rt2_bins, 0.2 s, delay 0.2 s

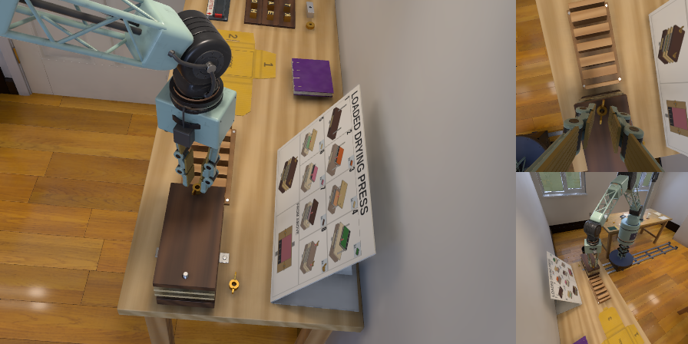R 521 -829 165, -1 0 -100, -34 -94 0, 27. Base. Camera -70 -893 995, 60 -6 -80, 3 -100 10

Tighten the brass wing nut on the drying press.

0 131 134 127 128 128 128 255 128 128 128
